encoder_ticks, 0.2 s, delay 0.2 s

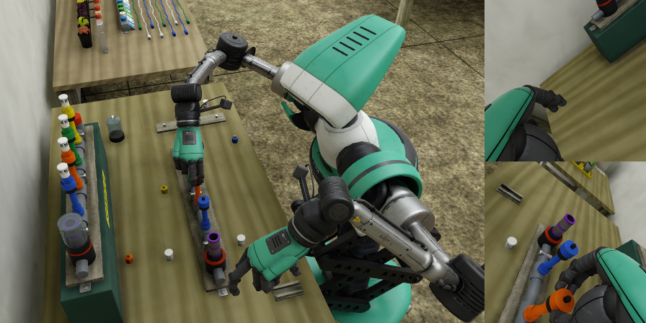R joints 129 48 -93 108 120 -59 -23, 495 -34 148, 3 4 -100, 17 98 5, 21, tips 15 27 124, 24 63 125, 6 64 125, -10 43 56, -22 42 51. L joints 52 98 8 111 99 -92 22, 442 399 273, 0 0 -100, -100 0 0, 96, tips 15 12 123, 24 -105 124, 6 -106 125, -10 -40 66, -21 -39 59. Torso joints 115. Base. Camera 611 865 1001, -19 -72 -67, -96 27 -1
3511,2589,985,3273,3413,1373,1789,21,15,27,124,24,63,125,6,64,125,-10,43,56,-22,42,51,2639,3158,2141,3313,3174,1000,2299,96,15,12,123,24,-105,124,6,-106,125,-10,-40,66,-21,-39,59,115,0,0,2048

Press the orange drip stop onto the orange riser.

3504,2589,956,3279,3406,1397,1779,6,18,54,114,22,50,121,6,51,119,-10,43,55,-22,42,51,2618,3175,2151,3306,3185,1015,2295,96,15,12,123,23,-106,124,6,-106,125,-10,-40,66,-21,-39,59,114,0,0,2048
